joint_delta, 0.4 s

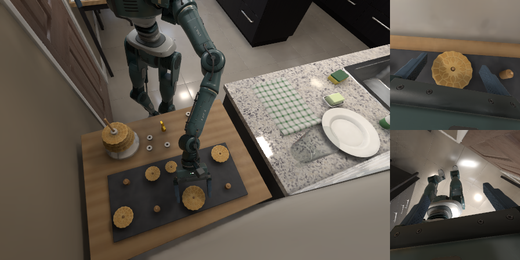R joints -15 134 55 138 -39 77 -110, 234 -169 364, 0 0 -100, 0 -100 0, 110. L joints 60 57 -83 51 38 -30 -113, 606 631 61, 61 46 -64, 60 -80 0, 108. Torso joints 492. Base. Camera 709 637 758, -45 -17 -88, -47 88 7

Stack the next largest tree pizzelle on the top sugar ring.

L483474500456495527506478 B500500500
